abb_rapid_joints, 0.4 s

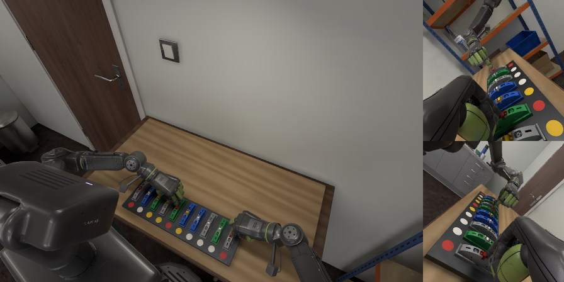R joints 75 68 -95 109 141 -51 -87, 358 -162 74, -4 37 -93, -13 92 37, 0, tips 21 44 80, 17 48 124, 6 43 74, -10 40 66, -23 39 60. L joints 32 61 -51 129 93 -42 -36, 320 79 74, 4 -37 -93, -15 92 -37, 0, tips 21 -44 81, 17 -47 124, 6 -44 74, -10 -40 66, -22 -39 60. Torso joints 383. Base. Camera 78 -280 883, 53 40 -74, 59 -80 -1
T_ROB_R: MoveAbsJ [75.0,67.5,-95.3,108.8,140.6,-51.3,-86.9], vmax, fine, tool0;
T_ROB_R: g_MoveTo 0.0;
T_ROB_R: Set_thumb [21.2,44.0,80.5];
T_ROB_R: Set_index [17.2,47.6,124.5];
T_ROB_R: Set_middle [5.8,43.5,74.3];
T_ROB_R: Set_ring [-10.3,40.4,66.3];
T_ROB_R: Set_little [-22.6,38.6,59.7];
T_ROB_L: MoveAbsJ [32.0,60.6,-51.0,129.1,92.6,-42.3,-35.7], vmax, fine, tool0;
T_ROB_L: g_MoveTo 0.0;
T_ROB_L: Set_thumb [21.3,-44.4,80.6];
T_ROB_L: Set_index [17.4,-47.0,124.0];
T_ROB_L: Set_middle [6.2,-43.8,74.2];
T_ROB_L: Set_ring [-10.4,-39.9,66.3];
T_ROB_L: Set_little [-22.4,-38.7,59.8];
Set_torso [383.4];
Set_base [0.0,0.0,0.0];

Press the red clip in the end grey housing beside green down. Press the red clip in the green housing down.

T_ROB_R: MoveAbsJ [81.2,69.7,-96.3,110.4,142.1,-54.3,-83.7], vmax, fine, tool0;
T_ROB_R: Set_thumb [21.2,44.5,80.7];
T_ROB_R: Set_index [17.0,48.2,124.8];
T_ROB_R: Set_middle [5.8,43.5,74.2];
T_ROB_R: Set_ring [-10.3,40.4,66.2];
T_ROB_R: Set_little [-22.6,38.6,59.6];
T_ROB_L: MoveAbsJ [29.2,73.2,-42.9,131.2,110.6,-43.1,-47.3], vmax, fine, tool0;
T_ROB_L: Set_thumb [21.2,-44.5,80.7];
T_ROB_L: Set_index [17.3,-47.9,124.1];
T_ROB_L: Set_middle [6.2,-43.8,74.1];
T_ROB_L: Set_ring [-10.4,-39.9,66.1];
T_ROB_L: Set_little [-22.3,-38.7,59.7];
Set_torso [384.3];
Set_base [0.0,-0.1,0.0];
